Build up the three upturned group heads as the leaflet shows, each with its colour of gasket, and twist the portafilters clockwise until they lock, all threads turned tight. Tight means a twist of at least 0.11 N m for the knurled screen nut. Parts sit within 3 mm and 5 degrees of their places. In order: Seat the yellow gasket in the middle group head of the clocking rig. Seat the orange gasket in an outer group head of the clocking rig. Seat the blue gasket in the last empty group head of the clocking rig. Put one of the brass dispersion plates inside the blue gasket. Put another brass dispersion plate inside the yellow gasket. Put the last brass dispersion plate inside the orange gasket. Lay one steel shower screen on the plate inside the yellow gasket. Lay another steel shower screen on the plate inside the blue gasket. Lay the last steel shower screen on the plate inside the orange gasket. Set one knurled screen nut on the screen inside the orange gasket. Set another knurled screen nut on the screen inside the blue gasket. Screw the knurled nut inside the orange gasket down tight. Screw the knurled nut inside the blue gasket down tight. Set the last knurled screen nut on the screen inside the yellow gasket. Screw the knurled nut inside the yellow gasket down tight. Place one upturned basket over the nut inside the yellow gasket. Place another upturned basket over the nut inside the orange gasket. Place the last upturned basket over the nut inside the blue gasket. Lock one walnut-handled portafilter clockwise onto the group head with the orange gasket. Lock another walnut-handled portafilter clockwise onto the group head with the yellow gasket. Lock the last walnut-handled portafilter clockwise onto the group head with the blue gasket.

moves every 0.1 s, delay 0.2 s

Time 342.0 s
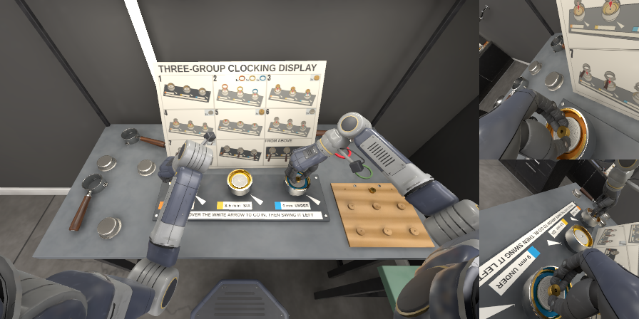C553 R549648340500600500400500496012t514533624i524561626m506559625r490540564l479539558e606598273 L449648340500600500583500444012t515468624i524442626m506441625r490460564l479460557e449632256 E500553

R499499498500549500500 L498500499501545500500m500508497r500500497l500500498
R499499499500550500500r500500497l500500498 L498500499501545500500
R498499499500550500500t504516495r500501497l500500498 L498500499500545500500t501483494i498510496r500500497l500499498
R498499499500550500500 L499500499500545500500
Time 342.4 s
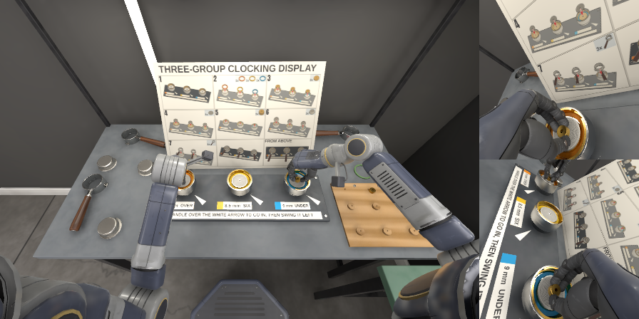C553 R549648340501600499421501561011t514534624i524561625m506559625r490540561l479540555e607605257 L449648340500600499531499405011t515467625i524442626m506441625r490460560l479460555e446633246 E500553

R498499500501550499500r500501497l500501498 L499500499501545499500
R498499500501550499500 L498500499501545499500t500484494i497510497m500509496r500499498l500499498
R498499500500550500500e462526511 L498499499500545500500
R498499500500550500500r500501499l500501499 L499499500500545500500
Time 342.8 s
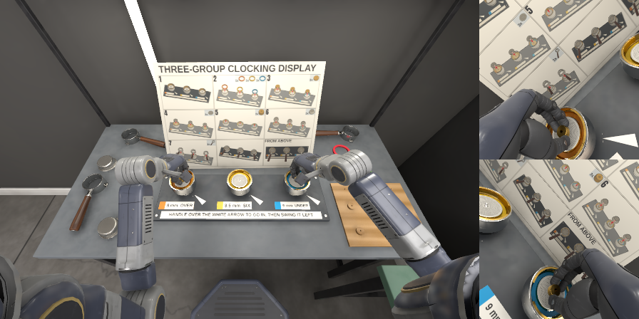C553 R549648340500600499485501599011t514533624i524560625m506558625r490541558l479540553e594618252 L449648340500600500465500406010t514467624i525442625m506440625r490460558l479459553e445632251 E500553

R499499500500550499500e468510531 L499500500499545499500r499499499
R499499500500551499500 L498499499499546499500
R499499501500551499500t504518494r499501499l500501499e474496543 L498499499500546500500
R499498501500547499500 L499499499500542500500
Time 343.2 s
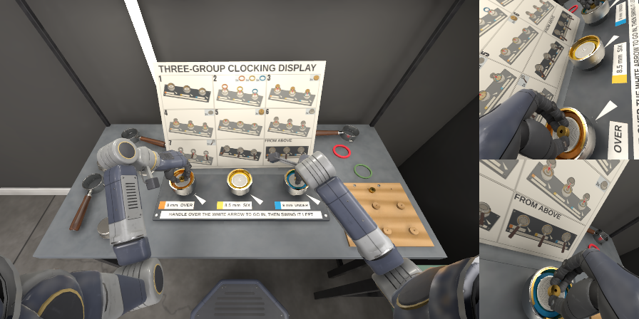C553 R549648340499600499557502582011t514533624i524559625m506558625r490542557l478541551e580624264 L449648341500600499413499450011t513467624i524442626m506441625r490458556l478458551e441629267 E500553

R499498500500529498500 L499499499500526500500
hold
L499499499499501500500
hold
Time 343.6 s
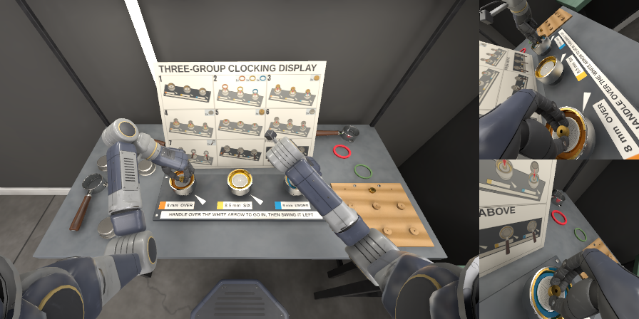C553 R549648339500600499591501540011t513533624i524559625m506558625r489542556l478542551e574622274 L449648340500600500400500497011t513467624i524442626m506440625r490458556l478458551e437625275 E500553

R499498501500500500500
Rt506518494r500501500 L499499499500500500500t503484495r500499500
Rt504514496i499494498m500495498 Lt502488497i498507498m500507497
R500498501501499500500t502505499i500498499m500498499r500500499 L499499499500499500500t501496499i499502499m500502499
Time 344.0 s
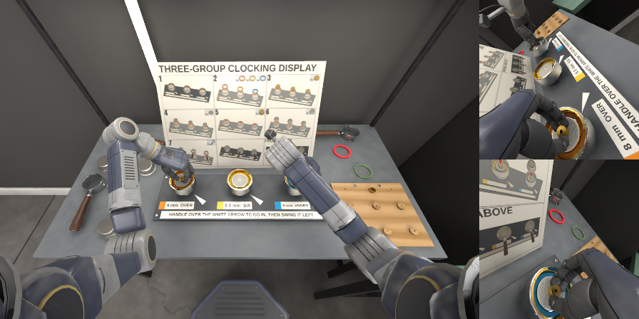C553 R549648340499600499592501540011t513533624i524560625m506558625r489542556l478542551e573622274 L449648340500600499400500497011t513467624i524442626m506440625r490458556l478458551e437625275 E500553

R500499501501497500500t500499500i500501500m500501500r500499500 L499499499500497500500t500501500i500499500m500499500r500501500
R499499500500492500500t500498500i500502500m500502500 L499499499500492500500t500502500i500498500m500498500
R499499500500484500500t500497500i500504500m500504500 L499500500500485500500t500503500i500497500m500498500
R500499499500470500500t500497500i500505500m500504500e517503479 L500500500500473500500t500504500i500496500m500497500
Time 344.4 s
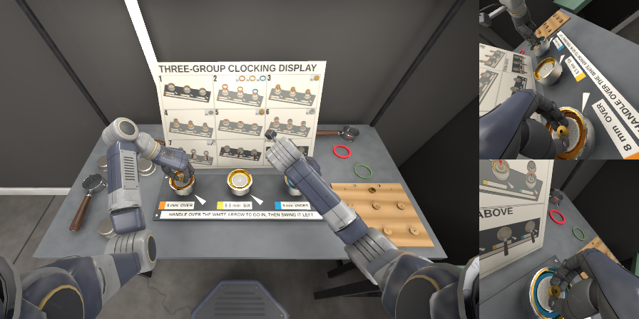C553 R549648340499600500590501543014t513531625i524560625m506559625r490542556l478542551e574622273 L449648340500600499400500493014t513468624i524440626m506438626r490458556l478458551e438625274 E500553

R501500499500457500500t501495499i500505500m500507499r500498503l501498504 L500499499500462500500t501504500i500492499m500495499r500500503l500501501
R500500498500452500500t501497500m500505500r500499506l500499503e524501463 L500499498500457501500t502503500i499492499r500501503l501502505
R500499498500451500500t502498500r500499505l501498506 L501500498500457501500t502502500i499495499r500501507l500501504
R500499499500450500500t501500500i500501500l500499503e531489474 L501500499501457500500i499500500l500501503
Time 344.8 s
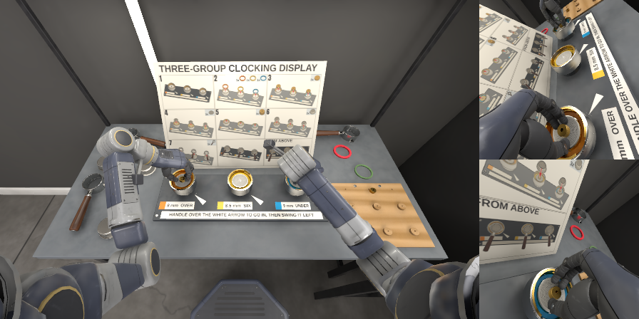C553 R549648340499600499558501582024t513527624i524566625m506565625r490541558l478541552e583623260 L449648340500600499414500449023t513472624i524434626m506434625r490459558l478459552e442630262 E500553

R500500499500450500500r500500502l500500502 L500500500501457500500i500502500l500500502
R500500499500451500500r500500502l500500502e540473494 L500499500500457500500r500500502
R500500499500451501500m501500500r500500502 L501499499500456500500r500500502l500500502
R501500499500451501500r500500502 L501500499500456500500r500500502
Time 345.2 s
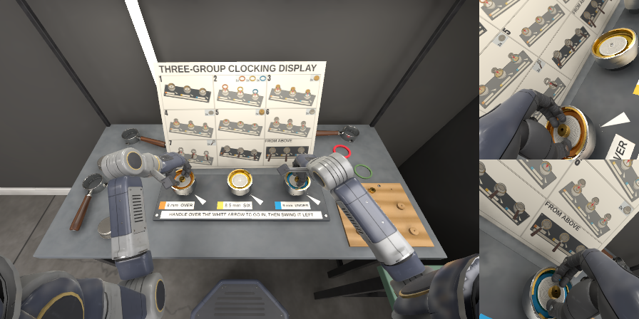C553 R549648340501600499486501599026t515526624i524567625m506567625r490541562l478540556e598616253 L449648340500600499463499407026t515473624i523432625m506432625r490460563l478460556e446633249 E500553

R501499500500451501500r500500502l501500501 L500500499500457500500r500500502l500500502
R500498500500451501500r500500502l501500501 L500500499500457500500
R499498500500450501500t500504500i500497500m500496500l501499502 L499500500500456500500t500497500i500504500m500503500l501501502
R499498501500450501500i500496500m500495500 L499500500500453500500t500496500m500504500
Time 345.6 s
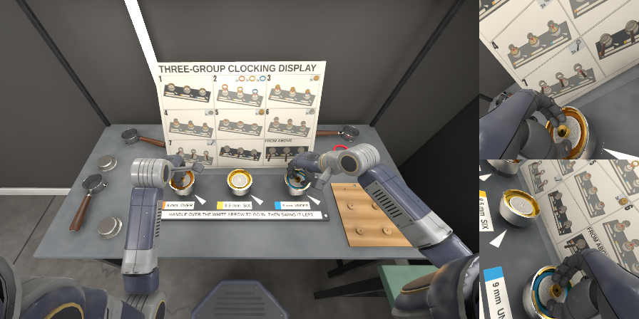C553 R549648340502600500422502563026t515526624i524567625m507567625r490541565l479540558e609602261 L449648340501600500528499404026t515473624i523432625m506432625r490460566l478460558e446633247 E500553

R499498500499452501500t500504500m500495500 L499499499500453500500i500504500
R499498500500463501500t500504500i500496500m500495500 L500499499500463501500t500496500i500505500m500504500
R499498500500476500500t500504500i500496500m500495500 L499500499499476501500m500504500
R499499498500487500500t500504500i500496500m500494500 L499500498499486500500t500501500i500505500m500504500
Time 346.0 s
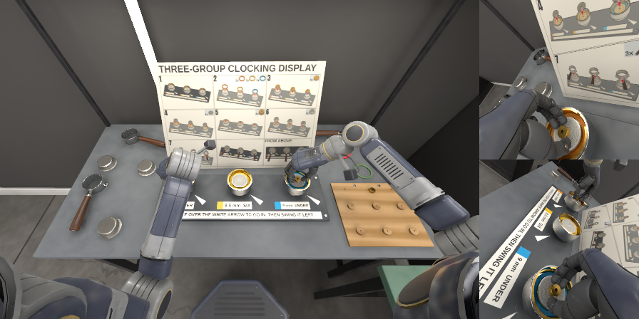C553 R549648340501600500400501496018t515530624i524563625m507562625r490540566l479539560e606596276 L449648340501600501582500443019t515470624i523437625m506436625r490460566l479461560e450631258 E500553

R499499498500494500500t500502499i500499500m500498499 L499499498500493499500i500505500m500504500
R499499498500499499500t501509497i499497499m499496497r500500498l500501498 L499500498500499500500i500501500m500504500
R500500499500505499500t502515495i499495498m499494496r500500497l500500497 L499500499499505500500i500499499m500504500
R500499499500517500500t502517494i499494497m499493496l501500497e507504486 L500500499499518500500m500504500
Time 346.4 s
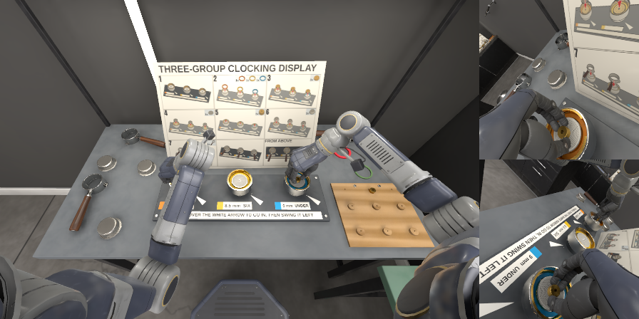C553 R549647340500600500402500478014t515531624i524561625m507560626r490540566l479539560e605595279 L449648340500600501592500460015t514471624i524441626m506441625r490460566l479461560e451630261 E500553

R499499498500529500500t501514496i499494498m500494498r500500497l501500497 L500500498500530500500t501494499i499505499m500501499r500500499l500500499
R499499498500540500500t501510497i499495499m500496499r500500497 L500499498500538499500t501489498i499507499m500503498r500500497l501500497
R499499498500547500500t501511497m500495499l500500498e508514462 L500499499500542499500t501489497i499508498
R499499499501548500500t502512496i498494498m500494498r500500497l500500498 L500500499501543500500t501489497i499509498m500505498r500500497l501499497
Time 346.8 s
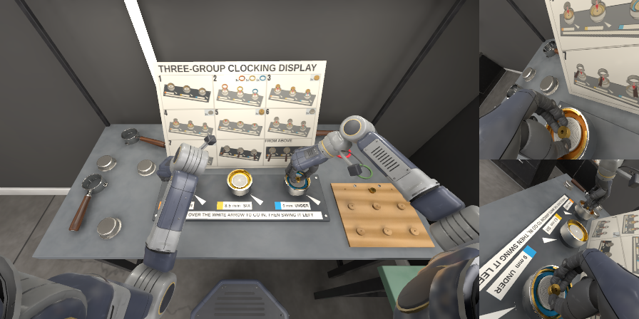C553 R549648340501600500401501510011t514534624i524561625m506559625r490540562l479539556e608599269 L449648340500600500573500432013t515469624i524440625m506443625r490460566l479461559e448632253 E500553

R499500499501548500500t503515495i498493497m500493497l500501498 L500500499501543500500t501487496i498510497m500506497r500500497l501500497
R498500499500548500500r500501497l500501498 L500500499500543499500t501486495i498511496m500507496r500500497
R498499499500547500500l500501498 L500500499500543499500r500500497l500500498
R498499500500548500500i499493498r500501498l500501498 L500500499500544500500t501487496r500500497l500500498
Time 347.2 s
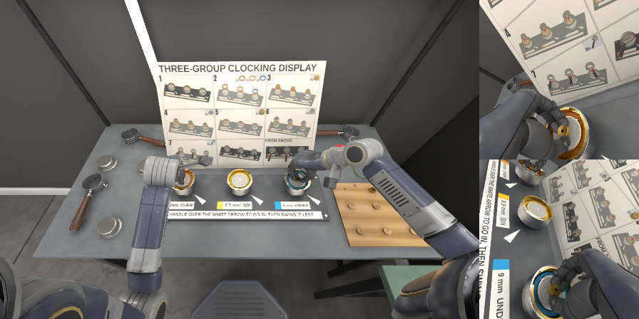C553 R550648340501600499433501574011t514534624i524560625m506558625r490540559l479540553e607606256 L449648340500600499517499401010t515467624i524441626m506443625r490460562l479461555e446633246 E500553

R498499500500549499500 L500499498500545500500l500500498
R499499500501550499500 L500499498500545499500t502486496r500499497l500499498
R499499500501550499500r500501499l500501499 L499499499500545499500
R499499500500550499500e465513529 L499499498500545499500
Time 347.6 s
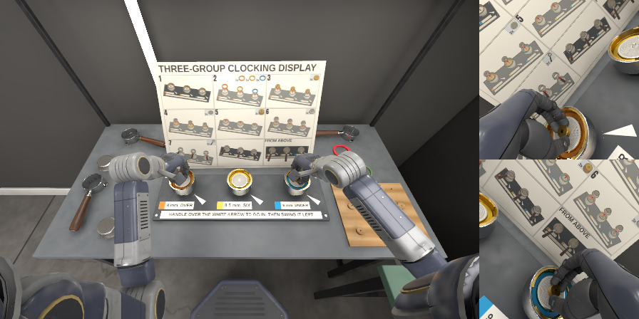C553 R549647340500600499500501600011t514533624i524559625m506558625r490541557l478541551e593619254 L449648340499600500452499412010t514467624i525442625m506442625r490460559l479461553e445632254 E500553

R500499500500550500500 L499499498499545500500
R500499500500550499500e473498541 L500499498499546500500t503487496r499499499l500499499
R500499500500549499500t505517494i499495498r499501500 L499499498499544500500
R499498500500533499500 L499499498499529500500
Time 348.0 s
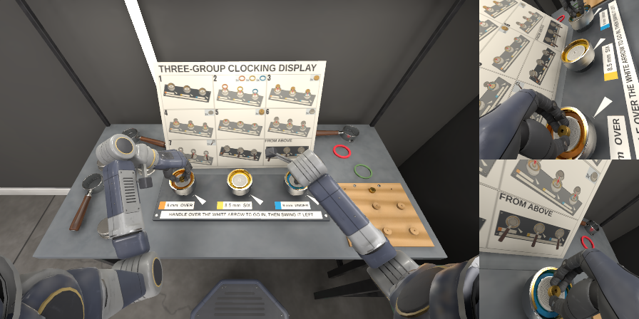C553 R549648340499600499569501572011t513533624i524559625m506558625r490542556l478542551e579623267 L449648341499600500407500462010t514467624i525442625m506442625r490459557l479460552e439627270 E500553

R499498500500513499500 L499499498499512500500r500498499l500499500
hold
R500498500500500500500
Rt505514496m500494498 Lt502488497i497509497m500506498
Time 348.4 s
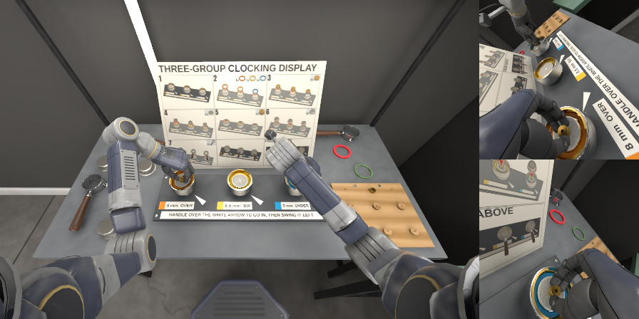C553 R549648339500600500592500540010t513534624i524559625m506558625r490543556l478542551e574622274 L449648340500600500400500498010t515467624i525442625m506442625r490458556l478458551e437624275 E500553

R500498501500499500500t502506498i499498499m500498499 L499499497500498500500t501495499i499504499m500503499
R500498501500497500500t500499500i500501500m500501500 L499499497500497500500t500501500i500499500m500499500r500501500
R500499500500492500500t500498500i500502500m500502500 L499499498499493500500t500502500i501498500m500498500
R500499500500486500500t500498500i500503500m500503500 L499499498499486501500t501503500i500497500m500497500
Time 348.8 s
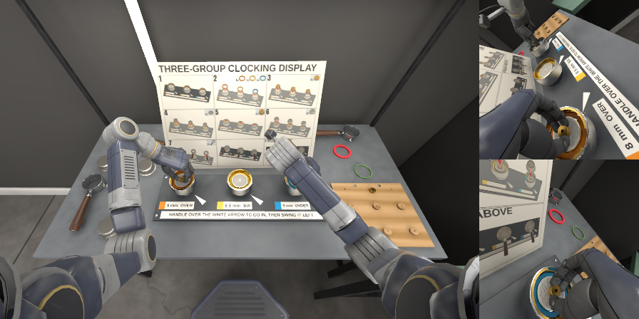C553 R549648340499600500591501541012t513533624i524559624m506559625r490543556l478542551e574622273 L449648340500600500400500496011t514468624i525441626m506442625r490457556l478458551e437625275 E500553

R500499500499473500500t500497500i500505500m500504500e516501483 L499500498499474501500t501504500i500497500m500496500
R500500499499459499500t501496500m500507500r500499502l500499503 L500500498500463500500t500504500i500493499m500494499r500501503l501502502
R501500498500453500500t502495500i500504501r500498506e525501464 L500499499500458500500t500503500i499493499m500493499r500501504l500501503
R500499498500451500500m500503500r500499505l501498506 L500499499500457500500m500496500r500503505l501502505
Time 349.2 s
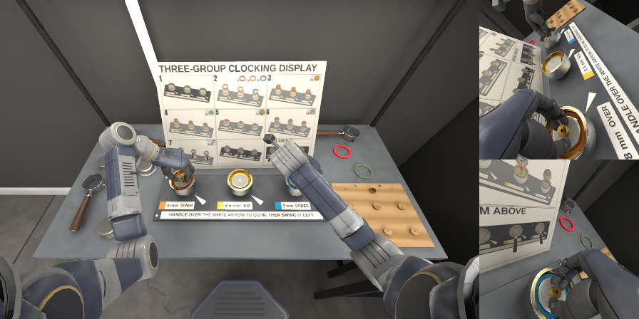C553 R549648340499600499574501567019t513529624i524564624m506563625r490543556l478542551e580623265 L449648340500600499406499467019t515471624i525437626m506437625r490458556l478458551e441629266 E500553

R500499498500450500500t501499501l501499503e532489473 L501500499500457500500i499499500r500501506l500501504
R500500499500450501500i500501500r500500502 L500500499500457500500
R500500499500451501500t500501500r500500502l500500502e540473491 L500499500500456500500r500499503l500500502
R500500499500451501500 L500500500501456501500r500500502
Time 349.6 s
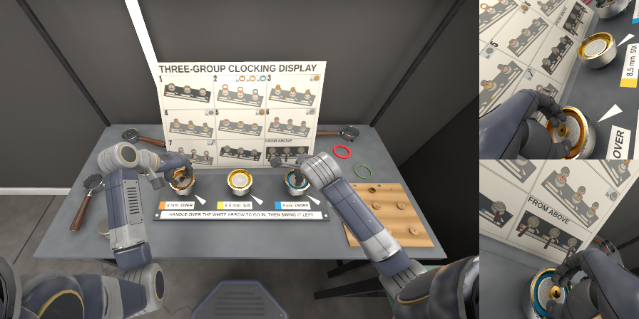C553 R549647340501600499508501600027t515525624i524567625m506567625r490541562l478540556e594619254 L449648340500600499446499416026t515473624i524432625m506432625r490460563l478460556e445632253 E500553

R501500499500451501500r500500502 L500500499501457501500r500500502l500500502
R501500499500451501500r500500502l500500502 L500500499500457500500
R500499500500450501500 L500499499500456500500
R500498501500450501500t500502500i500498500m500498500r500499502l501499502 L500499500500456500500t500499500i500501500m500502500l501501501
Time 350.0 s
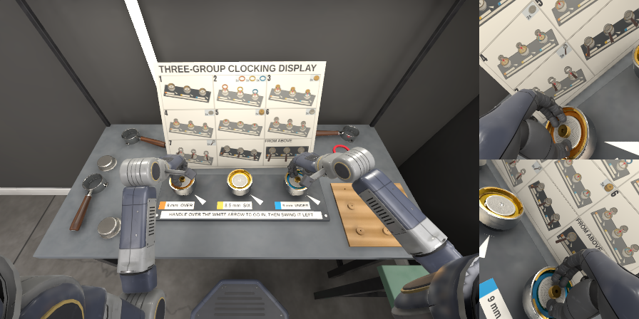C553 R549648340501600499438502579026t515526624i524567625m506567625r490541564l478540558e608604257 L449648340500600500509500400026t515474624i524432625m506432625r490460566l478460558e446633246 E500553

R499498500500450501500t500504500i500495500m500495500 L500500500500454500500t500496500i500504500m500504500
R499498500500451501500 L499500499500452500500m500504500
R499498500500461501500t500504500i500495500m500495500 L499500499500461500500t500496500i500504500m500505500
R499498499500474500500t500503500i500495500m500495500 L499500499499474500500t500497500i500504500m500505500
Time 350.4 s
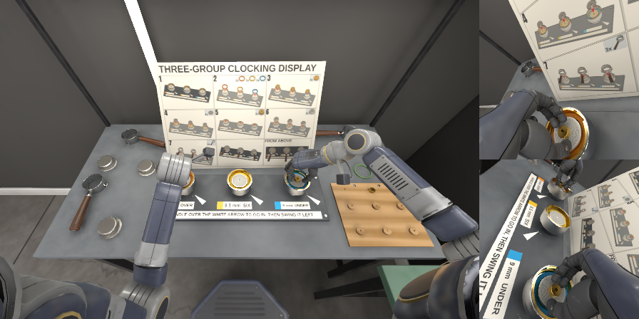C553 R549648340501600500401501515021t515528624i524564625m506564625r490540566l479539560e608596273 L449648340501600501570500429022t515472624i524435625m506435625r490460566l479461560e448632255 E500553

R499499498501485500500t500503500i500495500m500495500 L499499498499485500500t500502500i500504500m500505500
R499499499500492500500t500504500i499500500m500495500 L500499498500492500500i500504500m500505500
R500499499500498499500t500501499i499497499m500499499 L499500499500498500500i500504500m500505500
R500500499500503499500t501508498i499495498m500497498r500500498l500500498e502498499 L499500499499503500500i500504500m500500499
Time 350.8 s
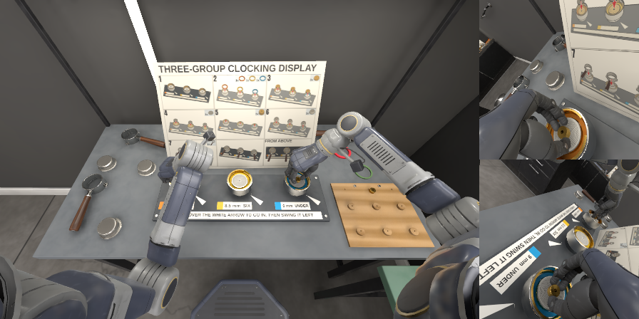C553 R549648340500600501402500479014t515531624i524561626m506559626r490540566l479539560e605594280 L449648340500600501591500458016t514471624i524439625m506440625r490460566l479461560e451630261 E500553

R500500499500515500500t501511497i499492498m500495497r500500497l501500497e506502489 L500500499499514500500t501497500i499500500m500501499
R500499499500528500500t501511497 L501500499500527500500t501492499i499502499m500503499r500500498l500499498
R500499498500538500500t501511497r500500497l501501497 L500500498500537499500t501491498m500504499r500500497l501500497
R500500498500545500500m500494498r500500497e509513463 L499499498500542499500t501491498i499505498m500505498
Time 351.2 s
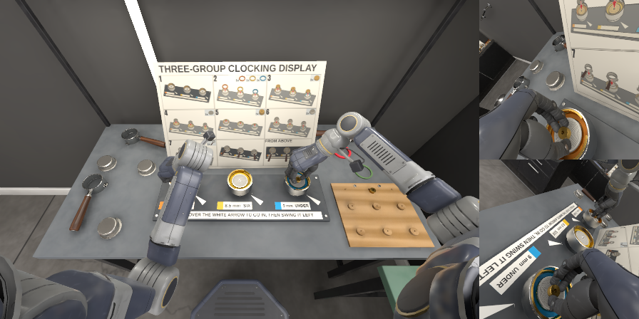C553 R549648340501600500400501494012t515533624i524560626m506559625r490540564l479539558e607596274 L449648340500600500584500446015t515471624i524441626m506442625r490460566l479461560e449631256 E500553

R500500499500548500500t502512496i498492497l500500498 L500499499501544500500t500491497i499506497m499505497r500500497l501500497
R499500499501548500500t503514496i498491497m500492497r500500497l500500498 L500500499501543500500t499490497i498508497m499506497r500500497
R499500498501547499500t503515495i498490497l500500498 L500499499500543500500t499488496m499507497l500500498
R499500499500547500500t503516495r500501497l500501498 L500499499500543500500t499487496i498508498r500500497l500500498
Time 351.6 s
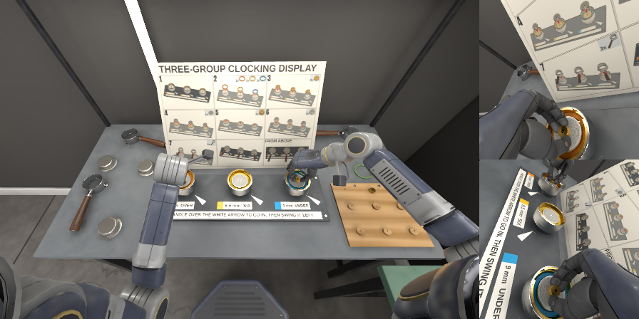C553 R550648340501600499419501558011t514533624i524560626m506558625r490540561l479539555e610602259 L449648340500600500535499406011t516468624i524441625m506443625r490460562l479461556e446633246 E500553

R499500499500548500500m499492496r500501497l500501498 L499499499501543499500i499509497l500500498
R499499499500549499500i499492497l500501498 L499499498500544499500m500507497r500500497l500499498
R499499499500550499500 L499499499500545500500t499488496r500499498l500499498
R499499500500551500500m500494497r500501499l500501499e460525517 L499499499500545500500
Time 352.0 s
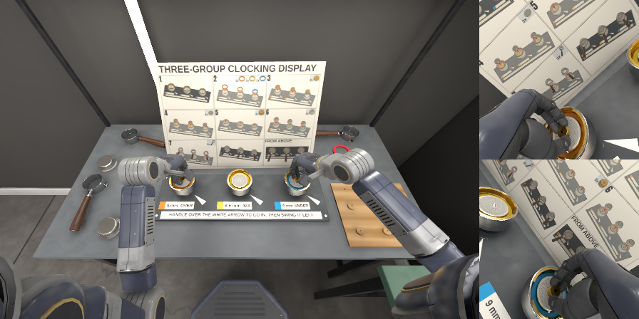C553 R549648340500600499477501597011t514533624i524559626m506558625r490541558l478540552e599614254 L449648340500600500471500404010t516467624i524441625m505443625r491460559l479461553e445632250 E500553

R499499500500550499500 L499499498500545499500
R499499499500550499500e468508535 L499499498500545499500t499488496i498507497m500508496r499499499l500499499
R499499499500550499500t505517494r500501499 L499499499500545500500
R499499500500550499500 L499499499499545501500
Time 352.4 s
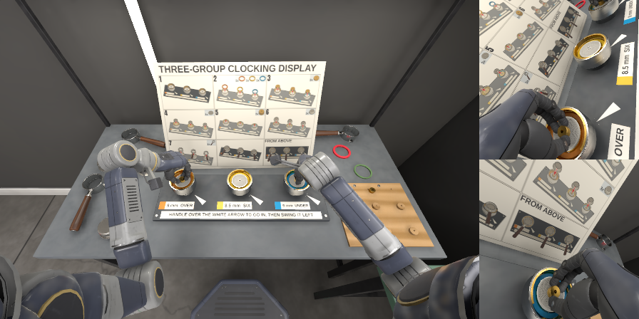C553 R549648340499600499551501586011t513532624i524558625m506557625r490542557l478541551e583622263 L449648340500600500417500444010t515467623i524441625m505443625r491460558l479460552e441629265 E500553

R499499500500537499500e479494532 L499499498499533500500r500499499l500499500
R499499500499516499500 L499499498500515500500
hold
R499498500500500500500 Lt499488496r500498499
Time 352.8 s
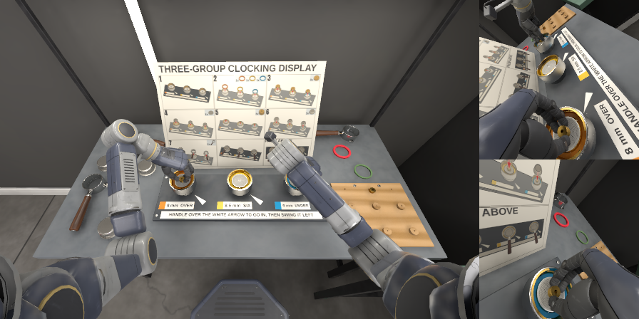C553 R550648340499600500591501541011t513532624i524558625m506558625r490542556l478542551e575621274 L449648340500600500400500496010t515467623i524441625m505443625r490458557l478458551e437625275 E500553

R499499500 Lt499489496i499507498r500499499
Rt503508498i499497499m500497499 L499499499499499500500t500495498i499503499m500504498
R499499500500498500500t500499500i500501500m500501500 L499499499499498500500t501500500i500499500m500499500r500501500
R499499500500494500500t500498500i500502500m500502500 L499499499499493501500t500502500i500498500m500498500
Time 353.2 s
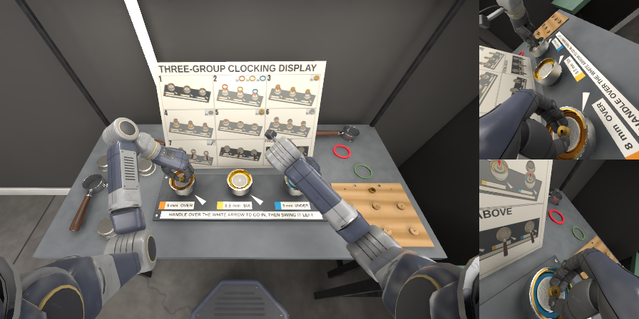C553 R549648340499600500592501540011t514532624i524559625m506558625r490542556l478542551e575621274 L449648340500600500400500498010t514467623i524441625m505443625r490457556l478458551e437625275 E500553

R499499500499488500500t500497500i500503500m500503500 L499499499500487501500t500503500i500497500m500497500
R500499499499475500500t500497500i500504500m500503500 L499499498500477500500t500504500i500497500m500497500
R500500499500461500500t501495500i500507500m500507500r500499502l500499501e522503472 L500500499500466500500t500503500i500497500m500497500
R500500498500453500500t501497500r500499504l501497503 L500500499500459500500t500501500
